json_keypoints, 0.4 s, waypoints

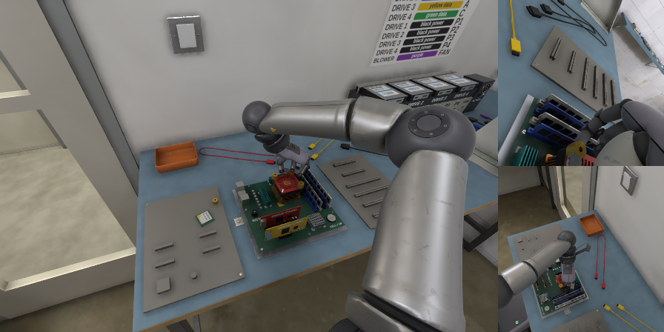R 439 -361 58, 0 0 -100, -56 -83 0, 4, tips 14 26 90, 16 49 92, 6 38 53, -9 36 47. Base. Head -30 42. Camera 123 -43 478, 64 -37 -67, -50 -87 0
{"arm": {"points": [438.6, -361.3, 177.9, 445.4, -351.4, 57.9, 431.9, -371.2, 57.9], "thumb": [13.8, 26.5, 89.9], "index": [16.1, 48.6, 91.5], "middle": [5.5, 37.5, 53.0], "ring": [-8.5, 35.5, 47.1]}, "base": [0.0, 0.0, 0.000], "head": [-0.525, 0.732]}

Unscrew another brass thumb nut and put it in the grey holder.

{"arm": {"points": [440.7, -362.3, 177.9, 436.3, -353.1, 57.9, 444.4, -371.4, 57.8], "thumb": [15.2, 34.1, 86.7], "index": [17.2, 39.7, 86.6], "middle": [5.5, 37.3, 53.3], "ring": [-8.5, 35.4, 47.5]}, "base": [0.6, 0.5, -0.001], "head": [-0.527, 0.732]}
